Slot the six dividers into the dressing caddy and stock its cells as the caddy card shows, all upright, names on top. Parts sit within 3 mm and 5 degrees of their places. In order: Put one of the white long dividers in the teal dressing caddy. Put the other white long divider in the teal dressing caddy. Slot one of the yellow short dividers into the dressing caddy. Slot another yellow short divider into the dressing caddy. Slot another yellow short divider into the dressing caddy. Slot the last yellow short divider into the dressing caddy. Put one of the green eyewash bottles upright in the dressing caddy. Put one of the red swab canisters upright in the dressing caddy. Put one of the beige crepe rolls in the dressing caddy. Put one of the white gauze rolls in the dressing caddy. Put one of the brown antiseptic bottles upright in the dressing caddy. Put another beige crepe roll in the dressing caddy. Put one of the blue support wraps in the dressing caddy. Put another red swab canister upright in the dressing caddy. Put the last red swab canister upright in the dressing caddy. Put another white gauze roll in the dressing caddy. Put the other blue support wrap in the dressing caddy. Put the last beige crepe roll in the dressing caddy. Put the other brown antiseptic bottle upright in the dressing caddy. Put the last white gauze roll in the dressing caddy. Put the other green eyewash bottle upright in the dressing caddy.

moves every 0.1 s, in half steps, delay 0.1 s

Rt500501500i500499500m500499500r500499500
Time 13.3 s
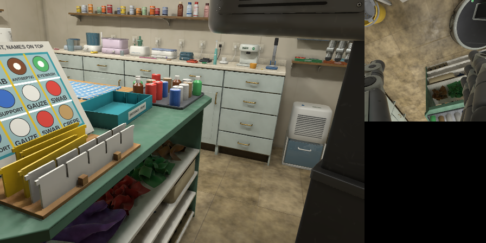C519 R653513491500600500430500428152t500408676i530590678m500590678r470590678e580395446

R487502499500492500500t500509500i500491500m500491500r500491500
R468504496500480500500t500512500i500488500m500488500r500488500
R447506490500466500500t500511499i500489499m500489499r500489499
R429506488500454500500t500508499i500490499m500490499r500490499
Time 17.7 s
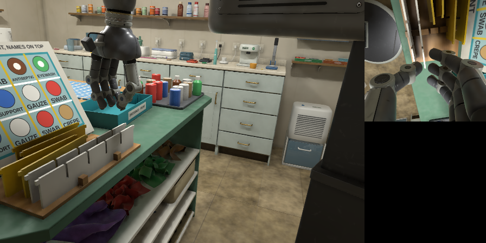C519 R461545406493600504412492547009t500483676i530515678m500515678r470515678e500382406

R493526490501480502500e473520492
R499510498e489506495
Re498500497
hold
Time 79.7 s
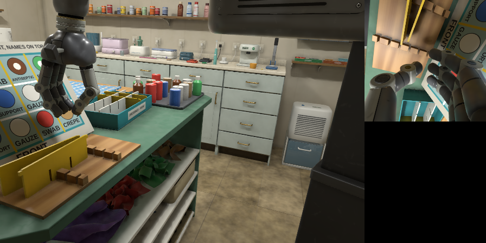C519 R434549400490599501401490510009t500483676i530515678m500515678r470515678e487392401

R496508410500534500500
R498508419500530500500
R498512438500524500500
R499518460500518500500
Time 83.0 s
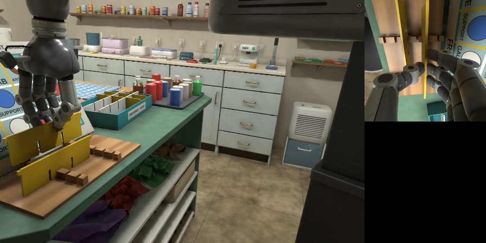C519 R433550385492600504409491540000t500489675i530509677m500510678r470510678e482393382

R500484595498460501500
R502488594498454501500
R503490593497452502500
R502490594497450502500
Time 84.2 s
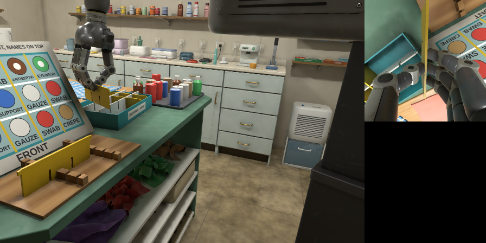C519 R434542450494599488425487435000t500489675i530509677m500510678r470510678e510406445

R502494601497448499500
R500498595497450499500
R501504582500454500500
R498512564500462500500
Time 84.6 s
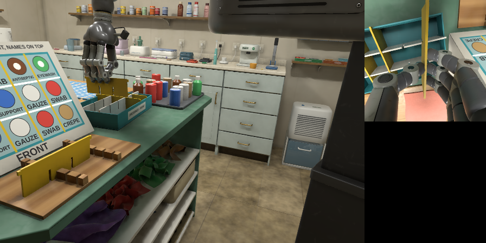C519 R435541472499599484456485411000t500489675i530509677m500510678r470510678e513417454

R499520544500472500500
R498520526500482500500
R501510512502490499500
hold
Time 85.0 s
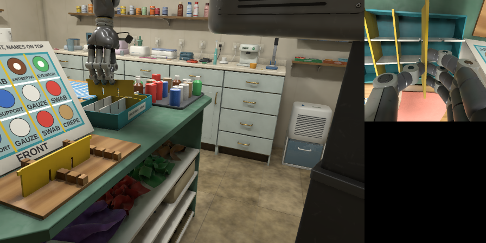C519 R435545481503599483474484405000t500489674i530509677m500510678r470510678e511427456

hold
hold
R497512499503504501500
R496522501503506501500
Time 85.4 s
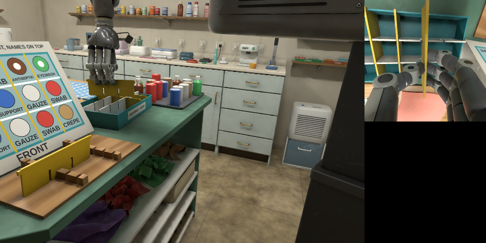C519 R435545481503599484474486405000t500489674i530509677m500510678r470510678e510427456

R497524499
R500520500500502500500i500486494r500486494
R500516500
R497512499
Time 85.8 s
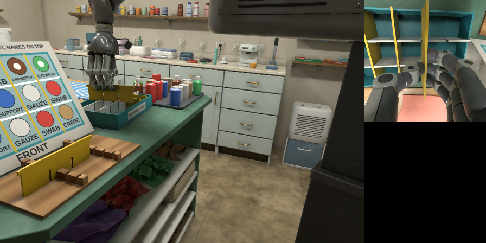C519 R435551481503599485471486405000t500489674i530509677m500510678r470510678e509429456

R496508501
R494504502
R498506501501500502500e506508505
R502510499502500506500
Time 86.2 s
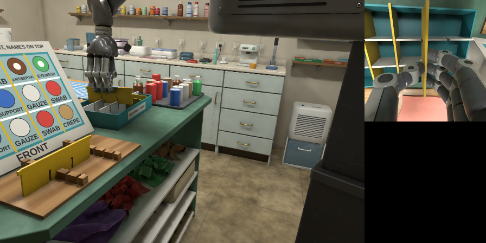C519 R434552481502599485471486405000t500489674i530509677m500510678r470510678e508431456

R504514499503500508500
R504514499502500506500
R503518498502500506500
R503524498501500504500
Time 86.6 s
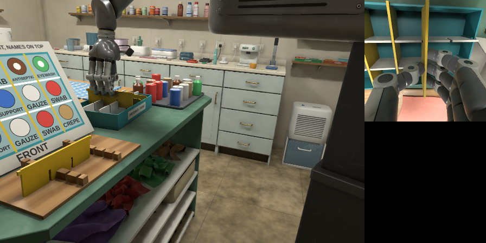C519 R434555481498599487472486405000t500489674i530509677m500510678r470510678e511432458

R503528501499500503500
R500530500
R500526500
R500522500
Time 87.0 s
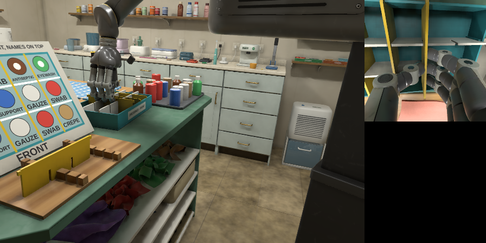C519 R435562481496599486472486405000t500489674i530509677m500510678r470510678e512435459

R500512500t500525487i500485493
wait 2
Rt500513494i500492497m500493497r500493497
Rt500499500i500499500m500499500r500499500
Rt500498500i500501500m500501500r500501500
Rt500497500i500503500m500503500r500503500
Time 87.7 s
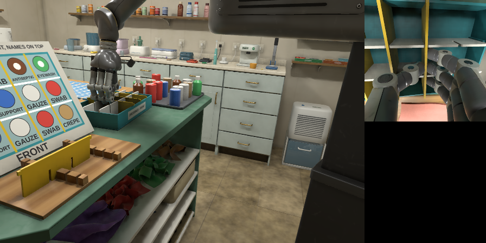C519 R435564481496599487472486405000t500488675i530509677m500510678r470511678e511437459

hold
hold
Ri500501500
R500500500i500502500m500502500r500502500
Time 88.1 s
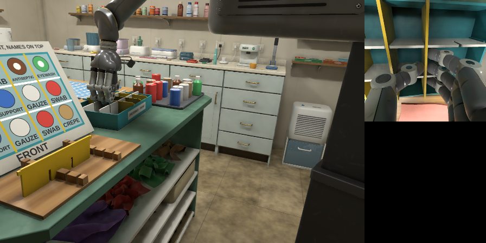C519 R435564481496599487472486405004t500485675i530512677m500513678r470514678e511437459

R500490500t500499500
R500468500500502500500t500498501i500502501m500502500
R501446497500510500500i500502501
R502428489500524500500t500498501
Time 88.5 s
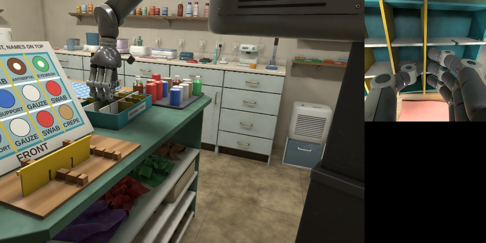C519 R435559481496599487471486405007t500484675i530514678m500515678r470515678e512435459

R503430469502532499500
R503446442502536499500
R505468419500538500500
R506486411499538498500
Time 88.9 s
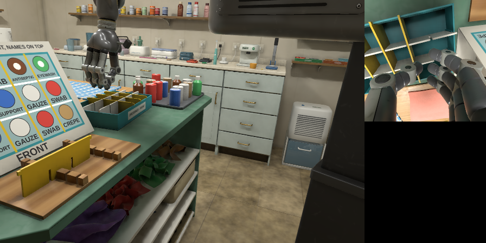C519 R435546471493599490448487416008t500483676i530515678m500515678r470515678e515419455

R507496408499536498500
R506502406499536498500
R507504405499538498500e477460460
R507504408502538499500e471462454
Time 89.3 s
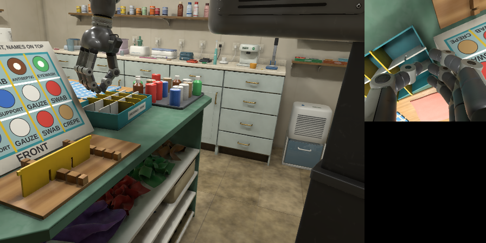C519 R437545450491599492426488434009t500483676i530515678m500515678r470515678e512407447

R507506408502538499500e464462445
R507506405499538498500e458464436
R506504406499536498500
R506504406500536500500
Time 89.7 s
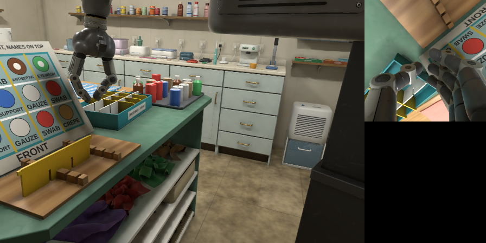C519 R438547429490599495410489459009t500483676i530515678m500515678r470516678e504399434

R507504405499538498500
R506504406501538497500
R507506408501538497500
R506506406500538500500
